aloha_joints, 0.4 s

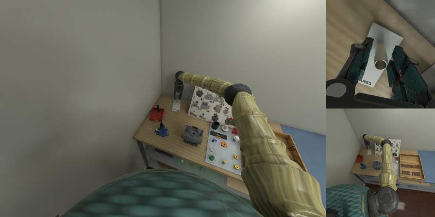R joints 86 18 75 54 -83 -75 35, 970 -98 953, 0 0 -100, 3 -100 0, 37. Torso joints 804. Base. Head 3 46. Camera 131 3 1653, 69 3 -72, 5 -100 0
[1.504, 0.307, 1.308, 0.950, -1.454, -1.302, 0.603, 0.33, 0.804, 0.000, 0.000, 0.000, 0.049, 0.802]

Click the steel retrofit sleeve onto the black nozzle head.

[1.504, 0.307, 1.308, 0.949, -1.453, -1.302, 0.602, 0.00, 0.804, 0.000, 0.000, 0.000, 0.049, 0.801]
